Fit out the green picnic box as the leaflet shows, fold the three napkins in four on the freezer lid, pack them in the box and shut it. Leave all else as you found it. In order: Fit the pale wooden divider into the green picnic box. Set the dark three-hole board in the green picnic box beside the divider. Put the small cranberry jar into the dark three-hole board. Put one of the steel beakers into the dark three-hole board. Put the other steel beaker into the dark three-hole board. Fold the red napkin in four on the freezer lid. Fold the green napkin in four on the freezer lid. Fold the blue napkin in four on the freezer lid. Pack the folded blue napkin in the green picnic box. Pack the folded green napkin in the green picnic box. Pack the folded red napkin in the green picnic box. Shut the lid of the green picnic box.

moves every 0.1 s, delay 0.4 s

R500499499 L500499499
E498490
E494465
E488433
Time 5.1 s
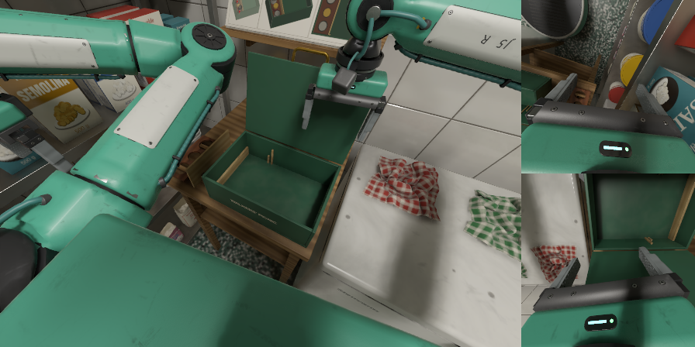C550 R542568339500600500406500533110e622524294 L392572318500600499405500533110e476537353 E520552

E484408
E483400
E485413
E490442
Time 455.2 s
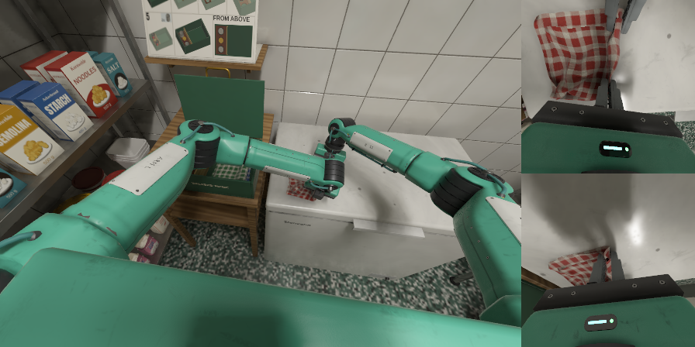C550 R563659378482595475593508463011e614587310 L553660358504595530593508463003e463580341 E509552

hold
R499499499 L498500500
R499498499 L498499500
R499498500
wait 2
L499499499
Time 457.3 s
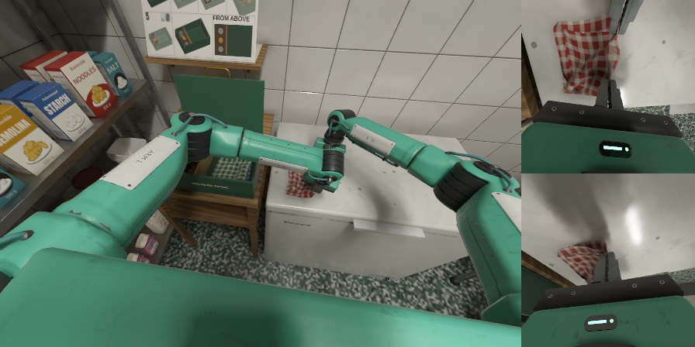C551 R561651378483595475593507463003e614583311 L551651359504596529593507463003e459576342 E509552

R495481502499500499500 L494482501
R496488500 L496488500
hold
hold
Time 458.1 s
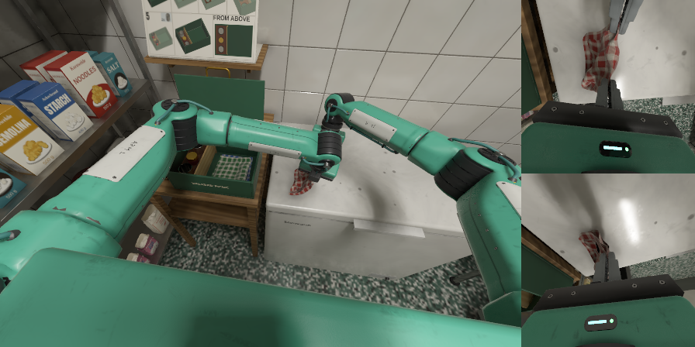C551 R557638380486595474593504463003e613577315 L547638360507596528593504463003e453569345 E509552

R493476501500502498500 L492476501499502498500
R493476500499502498500 L492476501500503499500
R495476500499502499500 L493477501500503499500
R495477500500503499500 L493477501499503499500
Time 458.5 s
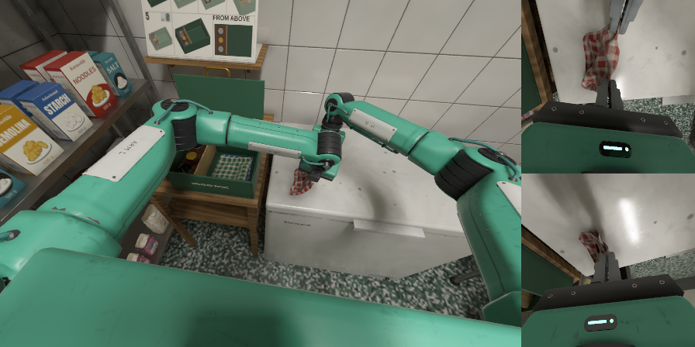C551 R557637380486595474593503463003e612576315 L547637360508596528593504463003e451569345 E509552

R495478499500507499500 L490478502499506499500
R494479497500511500500 L486479503500511500500e482488501
R494480496500513500500 L485480503500513500500e481485501
R493479496500513500500 L485480503500513500500e480489500
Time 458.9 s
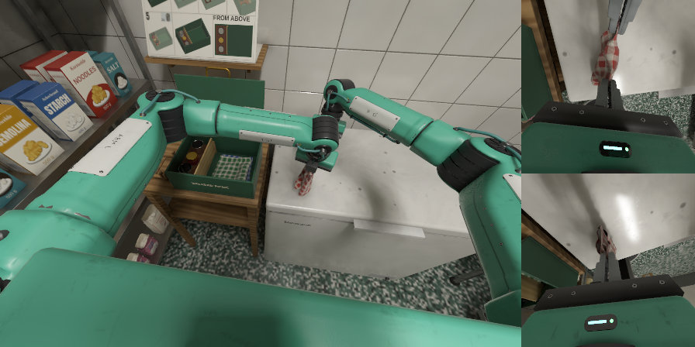C551 R555626381487596473592501460003e612571316 L544627361511596527591501459003e447564346 E509552

R493480496500513500500 L485481503500513500500e481493500
R494479497500513500500 L486480504500513500500
R495481496499513500500 L485480503499513500500
R494478498500513500500 L485478504499513500500
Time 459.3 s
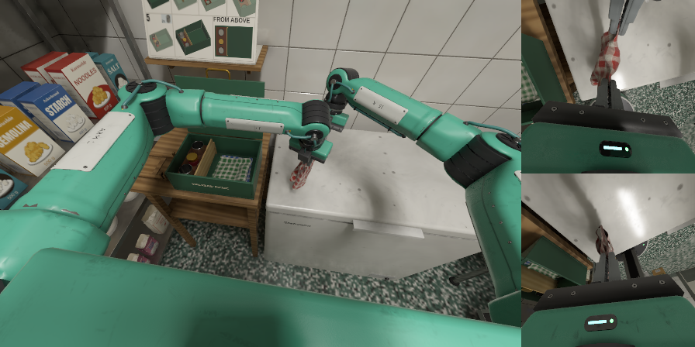C551 R553618380484596476585500447003e613568316 L539618363516596525584500446003e439558346 E509552

R491483495500514500500 L485483504500513500500
R490485494500514500500 L485485505500514500500
R490485494500515500500 L484486505500515500500
R490485494500515500500 L484485505500515500500
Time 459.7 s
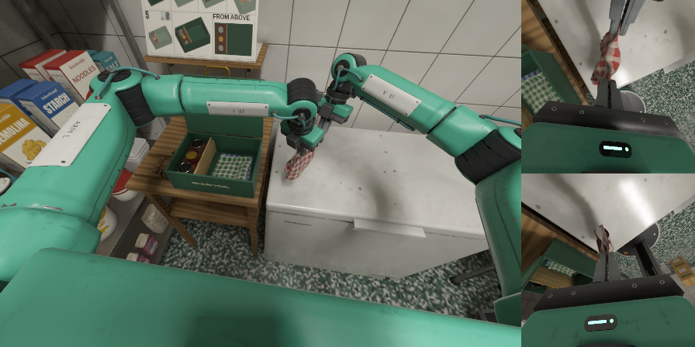C551 R550609379480596478574500432003e616564315 L533609364520596522574500432003e430553346 E509552

R490485494500515500500 L484485505500515500500
R490485494500515500500 L484486505500515501500
R490485494500515500500 L484485505500515500500
R490486494500515500500 L484486506500515500500
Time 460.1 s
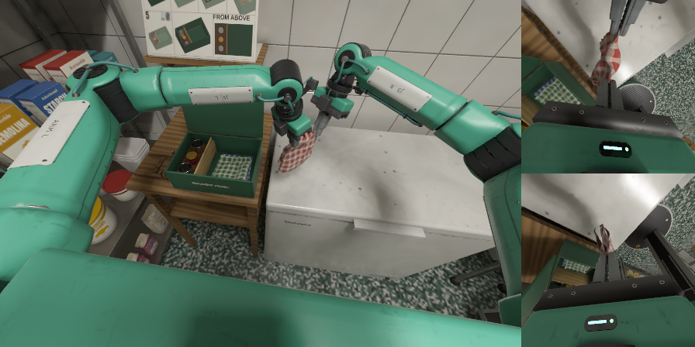C551 R546601377476596484555500416003e618562314 L526601367525596516555500417003e421551344 E509552

R487489495500514500500 L483489507500515500500
R485492496500514500500 L483492506499514500500
R484494496500513500500 L483494507499513500500
R484494495500513500500 L483494507500513500500
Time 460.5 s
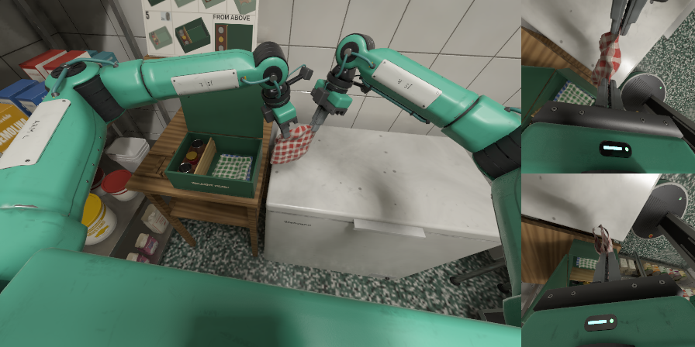C551 R542594375473596490534500406003e620560313 L519594369528596510534500406003e414549343 E509552

R483493495500514500500 L483494507500514500500
R485494496500512500500 L484494506500513500500
R491496497500507500500 L490496503500508501500
hold
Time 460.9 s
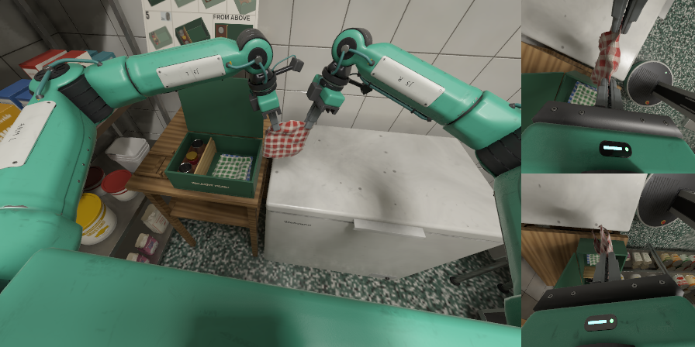C551 R537591373471596496515500401003e619558314 L512591372529596504515499401003e409549341 E509552

hold
hold
hold
hold
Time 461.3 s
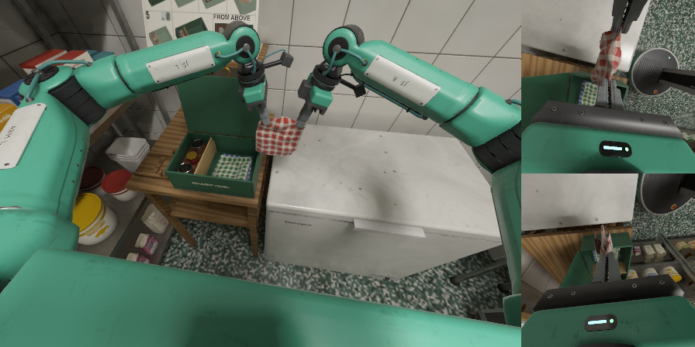C551 R530589372471596501497500400003e617556315 L505589376529596498496500400003e406550340 E509552

hold
hold
hold
L499499498
hold
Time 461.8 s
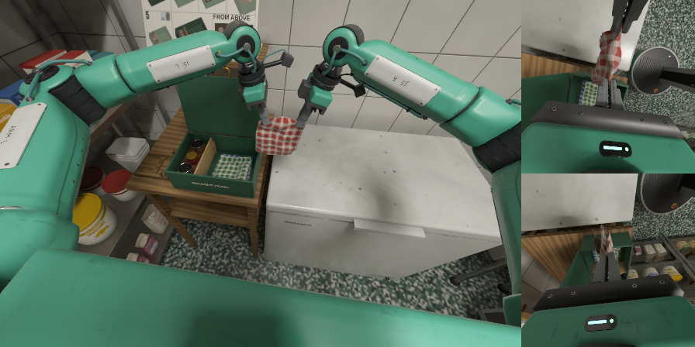C551 R530589372471596501496500400003e617556315 L505589376529596498495499400003e406550340 E509552

R492499500 L492499500501500500500e495497498
R479499502501500500500 L480499503
R470499504502500500500 L470499504501500499500
R467499505 L466499505501501499500
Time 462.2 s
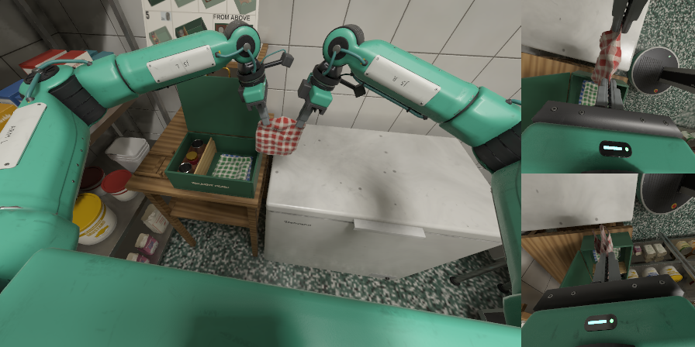C551 R530589372471596501496500400003e617556315 L505589375529596498495499400003e406550340 E509552

R467499504501500500500 L467499505502501500500
R468499504502500500500 L468499505
R469499504 L469499504
R469499504502501500500 L469499504501501500500
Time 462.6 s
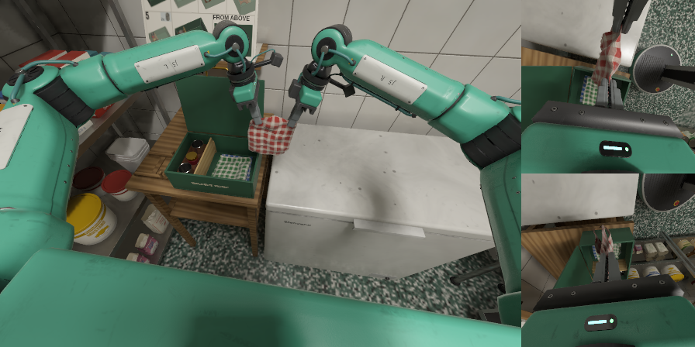C551 R524589373471596502496501400003e611556318 L499589377529596499495501400003e399549337 E509552

R469499504 L469499505502501500500
R469499503502500500500 L469498505
R473502504502500500500 L473502505502500500500
R480507505503499500500 L480508506503500500500
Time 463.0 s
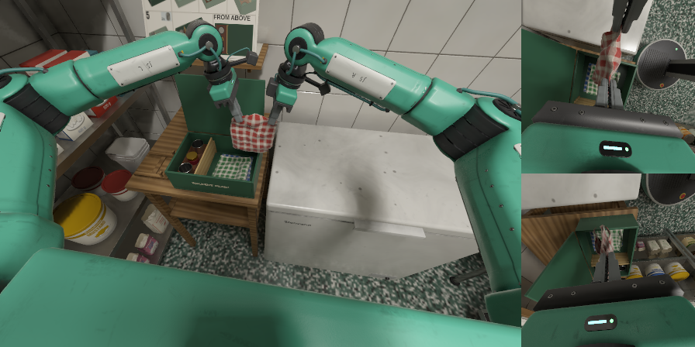C551 R508589376471596504496503400003e600555323 L483589379529596501495503400003e389551331 E509552

R485511506504499500500 L485511506504500500500e490503493
R487512506504500500500 L487512506504500500500
R486512505504500500500 L486511505504500500500
R484512505504499500500 L485512506504500500500
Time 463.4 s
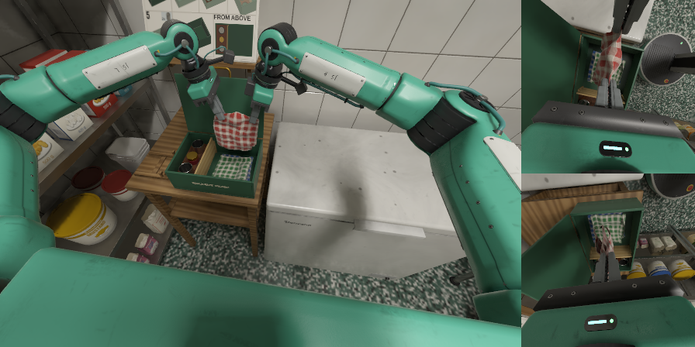C551 R495589377471596506496505400003e588554327 L471589381530595503494505400003e380552325 E509552

R489512507505499500500 L489512507504500500500
R497513508505499500500 L496513509504500500500
R503514510505499500500 L503513510505500500500
R504514510505500500500 L505514509505500500500
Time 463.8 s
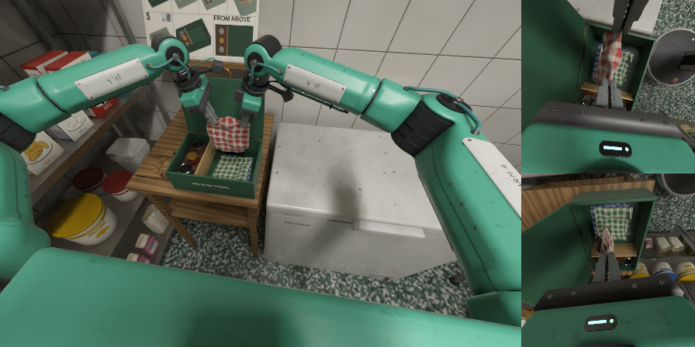C551 R487596381471595511496511401003e582556328 L462596385530595509494511401003e375554321 E509552

R503513509505500500500 L503513509505500499500
R502513509505499500500 L502513509505500499500
R502513508504499500500 L501513508504500500500
R502513507503499500500 L502512507503500500500
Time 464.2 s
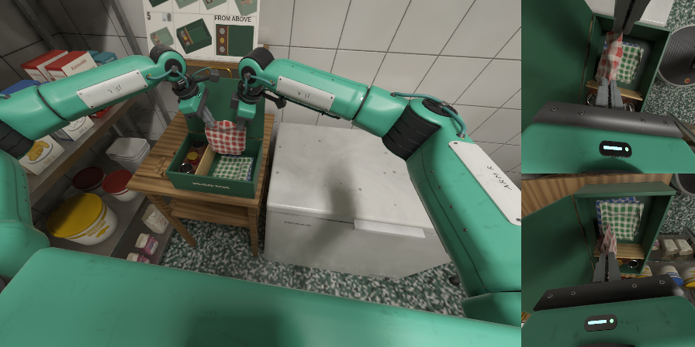C551 R484602385471594517498518402003e580559328 L459602389530594515494518402003e374557320 E509552

R502512505503499500500 L503512506503500500500
R503512505 L502512505
R502511505502500501500 L502511504502500500500
R501511504503499500500 L502512504503500499500
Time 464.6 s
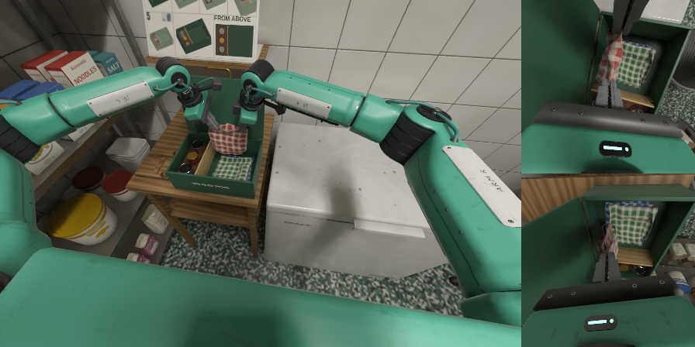C551 R485609390471593523499524403003e580562328 L460609394530593521494524403003e375560320 E509552

R502509503 L502509503
L501503501501500500500
hold
hold
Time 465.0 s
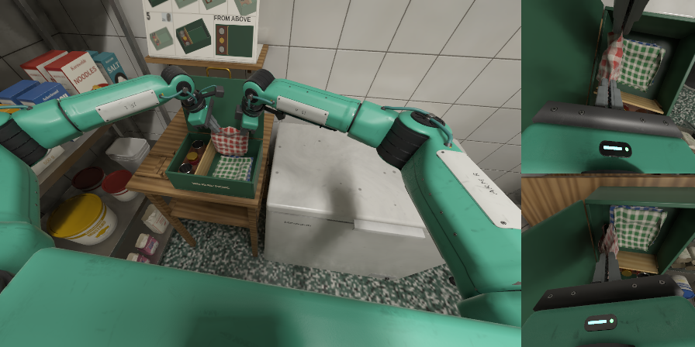C551 R485614392471592526500527404003e580565328 L460614396530592524494527404003e376563320 E509552

hold
hold
L501498499
R502499498 L502498499
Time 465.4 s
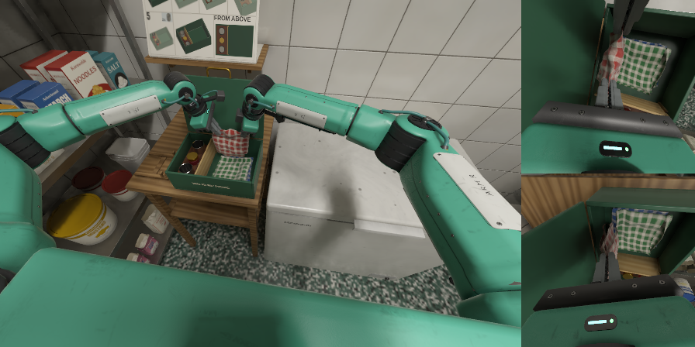C551 R485617394471592527501529404003e579567328 L460617398531591526494529405003e376564320 E509552

L502498499
hold
R501499499
hold
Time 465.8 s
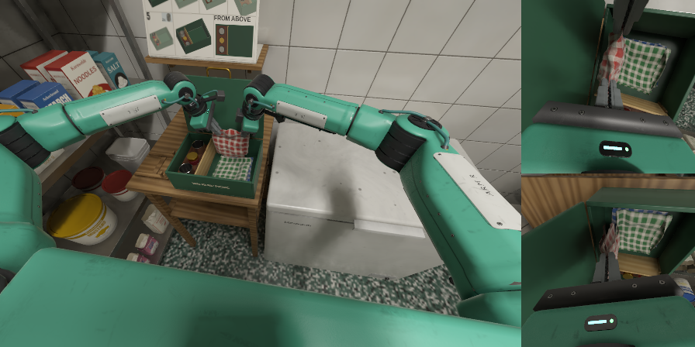C551 R485617394471592527501529404003e579567328 L460617398531591526494529405003e376564320 E509552

hold
hold
hold
hold
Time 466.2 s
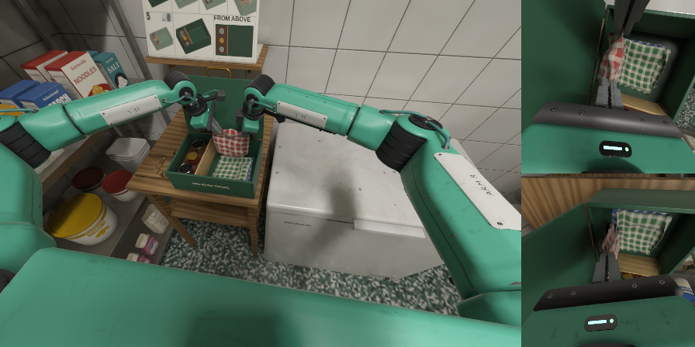C551 R486617394471592527501529404003e580567328 L461617398531591526494529405003e376564321 E509552

hold
hold
R501502497501500501500 L501502497501500500500
R502506496502500501500 L502506496
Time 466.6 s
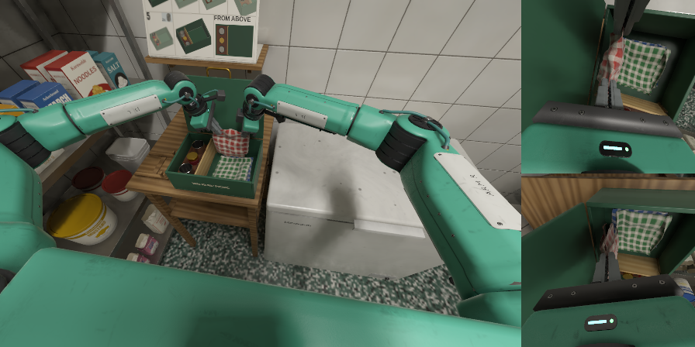C551 R486617394471592527501529404003e580567328 L461617398531591526494529405003e376564321 E509552

R502508495502500500500 L502508495502500500500
R502507495 L502507495
R502507495501500500500 L502507495502500500500
R502508495502500500500 L502507496
R501508494 L501508494501500500500e500500500
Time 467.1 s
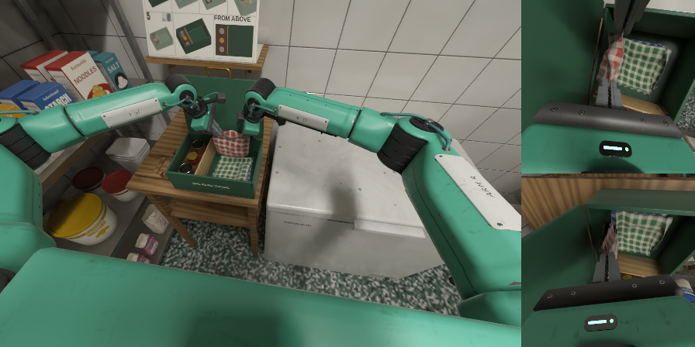C551 R486619393470591529501531405003e581568327 L461619397531591527494530405003e376565320 E509552

R501508493501500500500 L500508492
R501508492501500500500 L500508492501500500500
R500508492 L500508492
R500508492501500500500 L500508492501500500500
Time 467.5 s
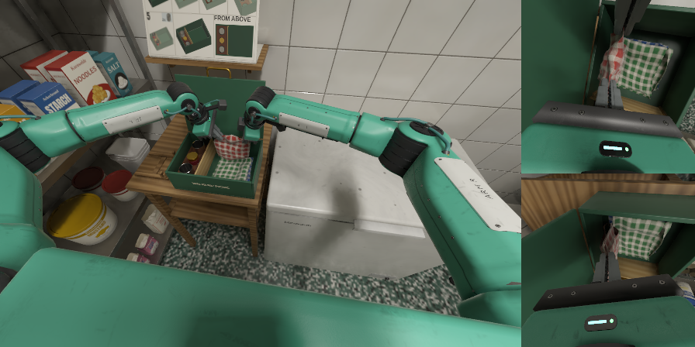C551 R486623391471591531501532405003e582570327 L461623396531590529494532406003e375566319 E509552

R500508492 L500508492
R500508491 L500508491
R500508491 L500508491
R500508490 L499508491
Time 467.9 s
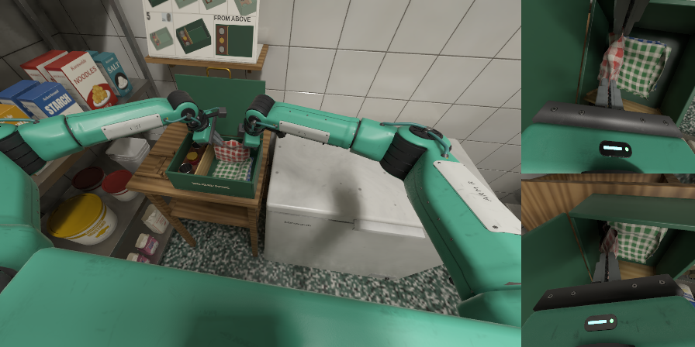C551 R486627389471590532501533406003e584572326 L461627393531590530494533406003e374567318 E509552

R500508490e501503499 L499508491
R500508491e500503499 L500508491
R500507492e500504499 L500507491
R500505494 L500504494
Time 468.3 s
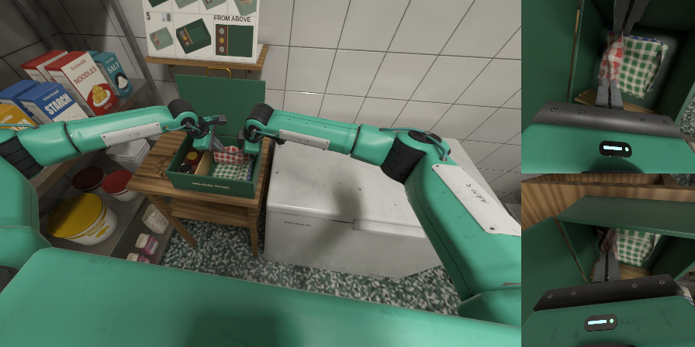C551 R486631385471590532501534406003e585574325 L461631389531590531494534406003e372568316 E509552

hold
hold
hold
R500502495 L500502494
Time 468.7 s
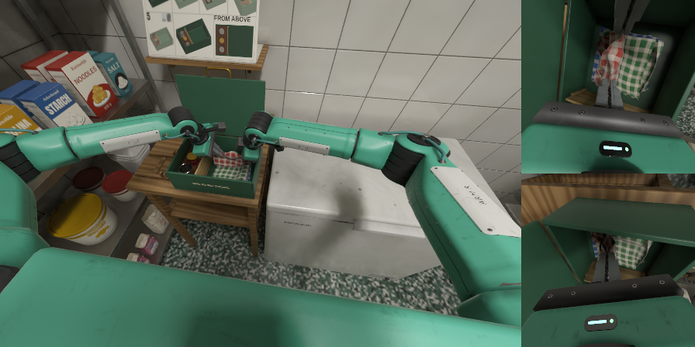C551 R485635382471590532501534406003e585576325 L460635386531590531494534406003e371570315 E509552

R499506490498500500500 L499506490499500500500
R499507489 L499507489498500500500
R499507489498500500500 L499507490497500500500
R500507489498500500500 L499507489497500501500
R499507489497500500500 L499507489498500501500
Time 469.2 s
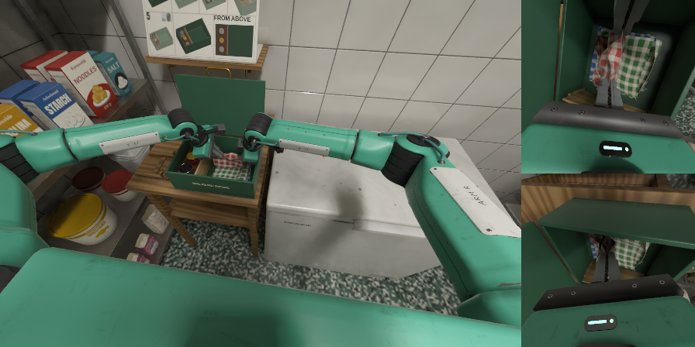C551 R485636381471590532501533406003e585576325 L460636384531590530494534406003e370570314 E509552

R499507490497500500500 L499507489497500500500
R499506490496500500500 L498506490496500500500
R499506490496500500500 L499505491496500501500
R499506490496500500500 L499505491496501501500
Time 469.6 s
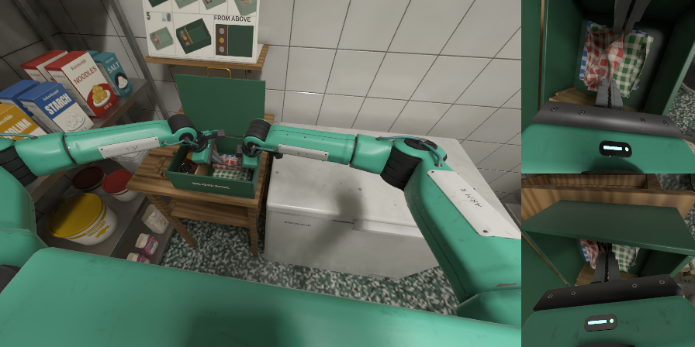C551 R484640376471591528501530405003e586579324 L459640380531591527494530405003e370571313 E509552

R499506490495500501500 L500506490495501500500
R499505491496500501500 L499506491496500500500
R500503494498500500500 L500503494
L500500497499500501500
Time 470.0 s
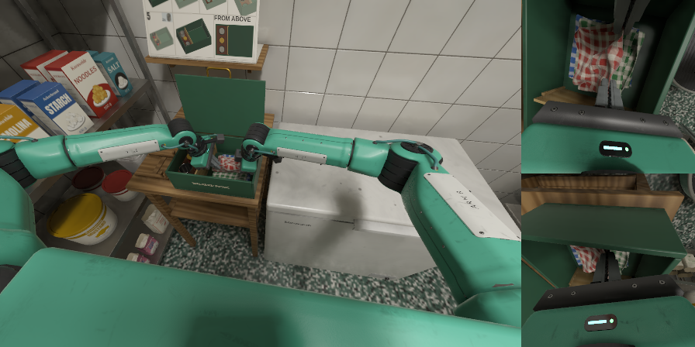C551 R484643372471593523501524403003e585581324 L459643376530593521494524403003e369572312 E509552

hold
L501498499500500500500
R501499498 L501499498
R501499496498500500500 L501500496499500500500
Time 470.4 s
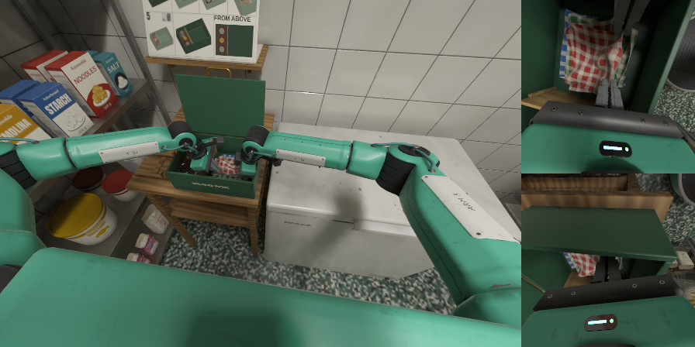C551 R483646370471594518501519402003e585583323 L458645374530594517494519402003e369573312 E509552

R501500494497500500500 L500501494497500500500
R500501493497500500500 L500501493497500500500
R500502493497500500500 L500501493497500501500
R501501495 L501500495
hold
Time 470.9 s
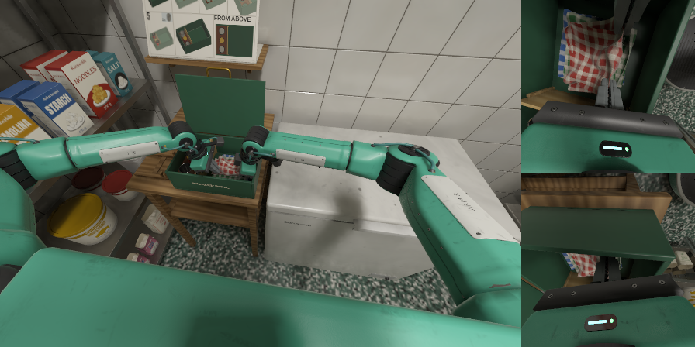C551 R483646369471594517501518402003e584583323 L458646373530594515494518402003e369573312 E509552

hold
hold
R501499499500500500519 L500499499500500500519
hold
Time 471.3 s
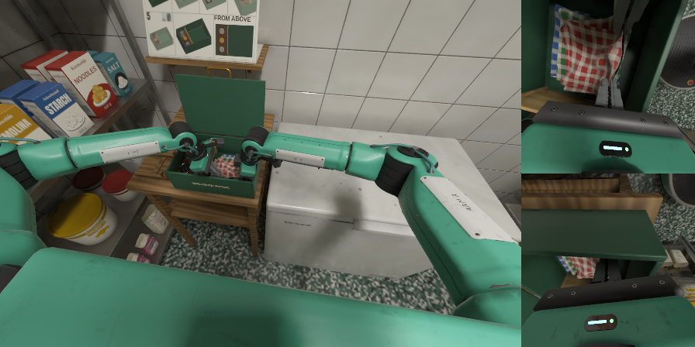C551 R483647367471595513501514401003e584583323 L458646371530595511494514401003e369573312 E509552

hold
hold
hold
hold
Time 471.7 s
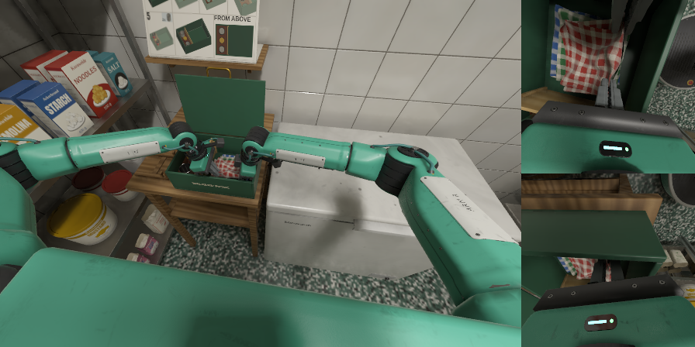C551 R483647367471595513501514401020e584583323 L458646371530595511494514401003e369573312 E509552

hold
hold
hold
hold
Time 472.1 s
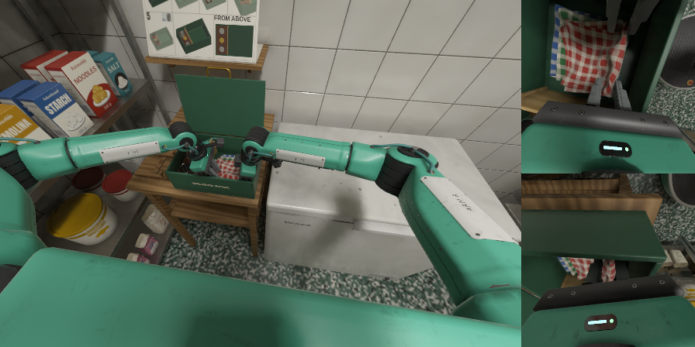C551 R483647367471595513501514401022e584583323 L458646371530595511494514401022e369573312 E509552

hold
hold
R500496496499500500500 L501496496499500500500
R500493494498500500500 L500493494498500500500
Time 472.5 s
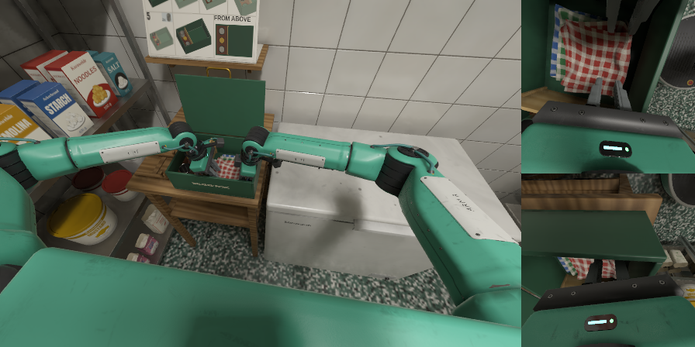C551 R483647367471595513501514401022e584583323 L458646371530595511494514401022e369573312 E509552

R500492494498500500500 L500492494498500500500
R500492494498500500500 L500492494498500500500
R500489496498500500500 L500489496
R501485498 L500485498499500501500
R501484498499500500500 L501484498499500501500
R501486497 L501485497499500500500
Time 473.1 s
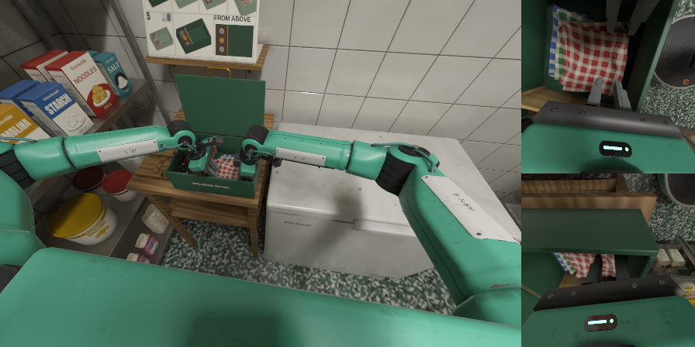C551 R483645365471595511501512401022e584583323 L458645369530595509494511401022e369572311 E509552

R500491498499500500500 L500491498
L500496499
R501498499
hold
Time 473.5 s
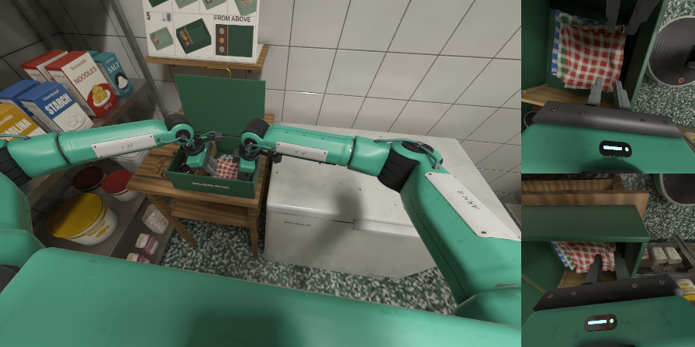C551 R483639364471595509501510400022e585580324 L458639368529595507494509401022e368570311 E509552

R502496499500500500538 L501496499500500501518
R505481498498499499500e501487503 L499481502502502503500e502490504
R510465498496499498500 L498465505504503504500e503483506
R512457498495498497500 L497457506504504505500
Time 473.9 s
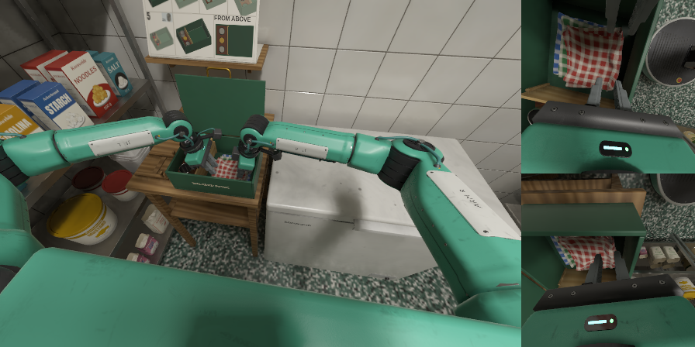C551 R483637364471595508501508400022e585579324 L458637368530595507494509401022e368569311 E509552

R515460497494497496500 L498458506504504505500
R525474495497495496500 L499466508504502504500
R536491492500493496500 L501475509503500504500
R541498490501493496500 L503479510503499503500
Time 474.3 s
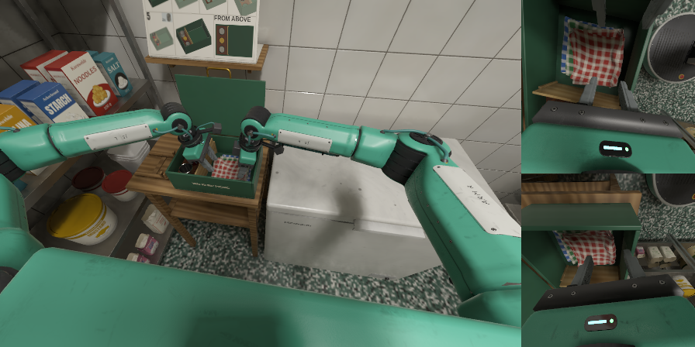C551 R484631364472596506502506400056e586574325 L457631369527596508492511401040e368565312 E509552

R542498491501492495500 L504479509504499503500
R542498491501492495500 L503478509504499503500
R541498491501492495500 L502478509503499503500
R541498491501492495500 L502479509503500503500
